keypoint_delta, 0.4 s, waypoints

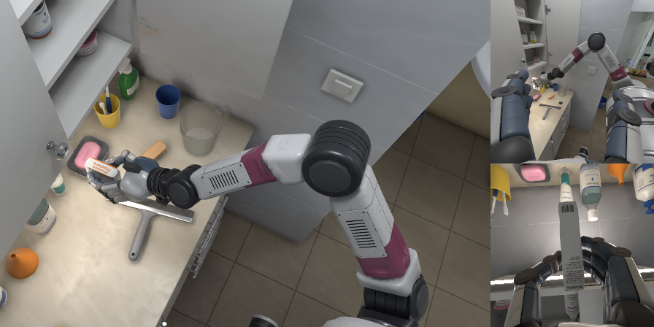R -169 1073 424, -80 53 29, -35 -1 -94, 22, tips 0 -20 144, 23 19 146, 0 19 147, -23 19 146. L 66 773 -99, 9 7 99, 100 0 -9, 126, tips 0 76 145, 23 -74 147, 0 -74 147, -23 -74 147. Camera 1423, 12 91 39, 99 -13 0

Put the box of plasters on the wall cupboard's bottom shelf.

R508357558527501529525502563t500507497i500496499m500496499r500496499 L500500499499500501499500500
